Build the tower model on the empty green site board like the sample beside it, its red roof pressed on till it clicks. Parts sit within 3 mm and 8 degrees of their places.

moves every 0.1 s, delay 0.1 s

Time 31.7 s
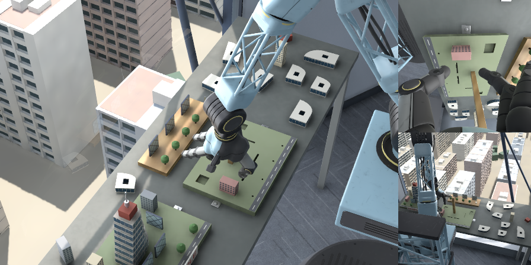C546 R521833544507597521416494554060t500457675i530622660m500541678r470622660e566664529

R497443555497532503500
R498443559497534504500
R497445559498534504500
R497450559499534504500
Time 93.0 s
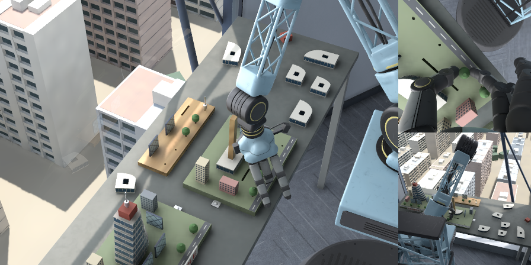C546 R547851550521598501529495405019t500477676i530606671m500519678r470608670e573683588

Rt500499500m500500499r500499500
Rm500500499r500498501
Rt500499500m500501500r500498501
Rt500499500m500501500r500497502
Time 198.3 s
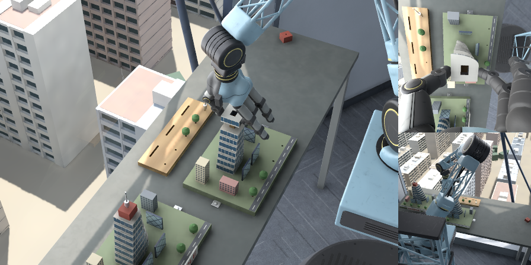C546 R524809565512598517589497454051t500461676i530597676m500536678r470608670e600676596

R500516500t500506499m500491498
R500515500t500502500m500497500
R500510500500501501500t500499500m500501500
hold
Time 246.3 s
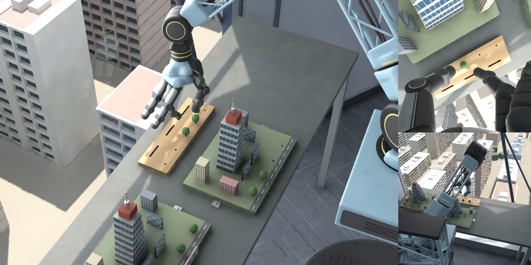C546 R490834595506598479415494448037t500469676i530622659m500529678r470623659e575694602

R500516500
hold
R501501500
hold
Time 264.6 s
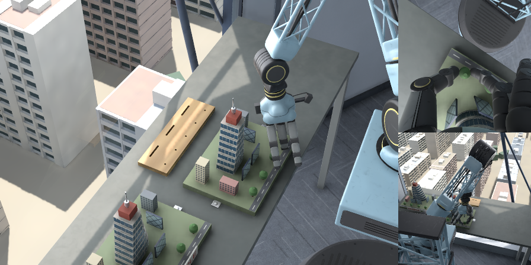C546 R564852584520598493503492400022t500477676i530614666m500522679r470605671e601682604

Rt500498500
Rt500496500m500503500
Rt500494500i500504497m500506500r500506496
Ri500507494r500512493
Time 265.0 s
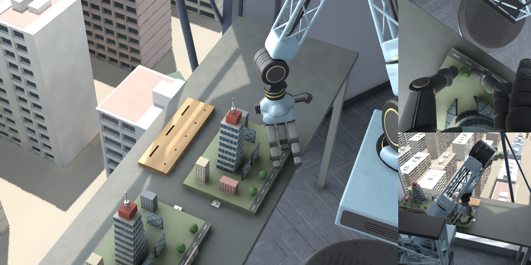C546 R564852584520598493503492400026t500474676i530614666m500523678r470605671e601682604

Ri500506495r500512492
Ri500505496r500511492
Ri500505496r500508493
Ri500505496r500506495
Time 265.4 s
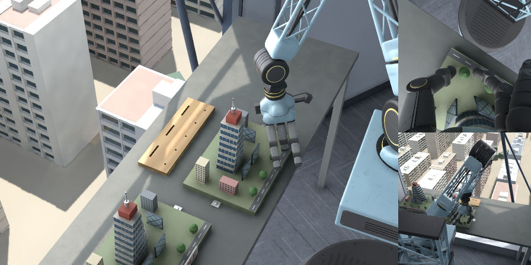C546 R564852584520598493503492400035t500470676i530619662m500528679r470619661e601682604

Ri500505496r500504497
hold
hold
hold
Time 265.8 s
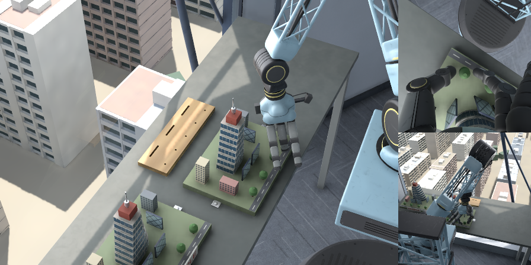C546 R564852584520598493503492400035t500470676i530624658m500528679r470625657e601682604

hold
R500496500
R501489500
R505474502
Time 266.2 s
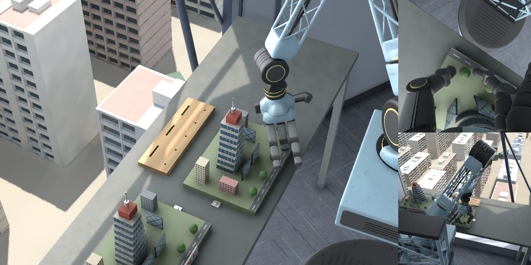C546 R564851584520598493503492400035t500470676i530624657m500528679r470625657e602682604

R510462504
R518456508
R525458510
R527458511499500499500t500498500m500502500e545472468
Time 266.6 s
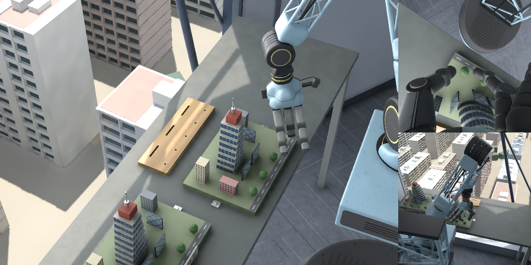C546 R569836586519598494503493400035t500470676i530624657m500528679r470625657e613672595

R523456509t500495500m500505500e540473463
R516459507t500493500m500507500e530476462
R509472504e517484472
R503485502e507493486
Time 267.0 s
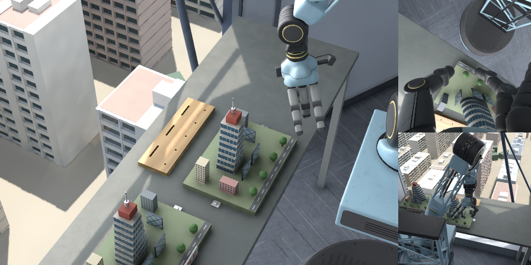C546 R577820589520598493504492400045t500465676i530624657m500533679r470625657e629660580

Re502498496
hold
hold
R500500500
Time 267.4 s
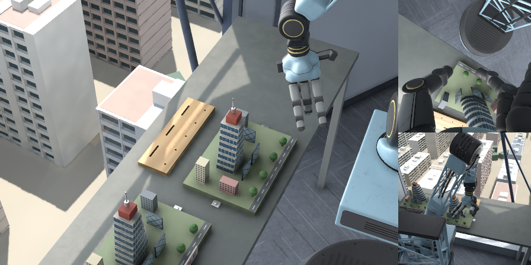C546 R577817589520598493503492400049t500463676i530624657m500535679r470625657e631658576

hold
hold
hold
hold
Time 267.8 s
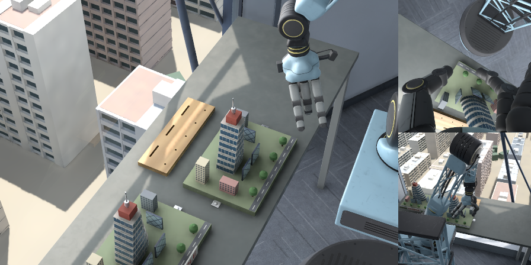C546 R577817589520598493503492400049t500463676i530624657m500535679r470625657e631658576

hold
hold
hold
hold
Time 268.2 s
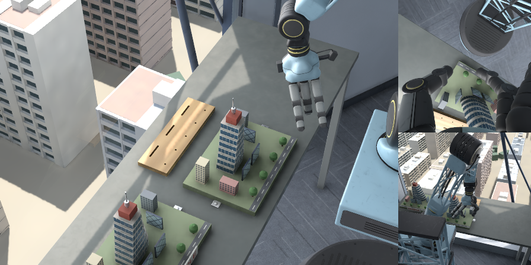C546 R577817589520598493503492400049t500463676i530624657m500535679r470625657e631658577

hold
hold
hold
hold
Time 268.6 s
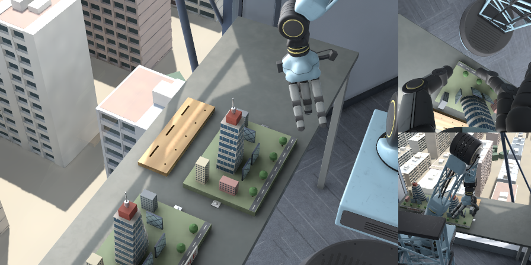C546 R577817589520598493503492400049t500463676i530624657m500535679r470625657e631658577

done
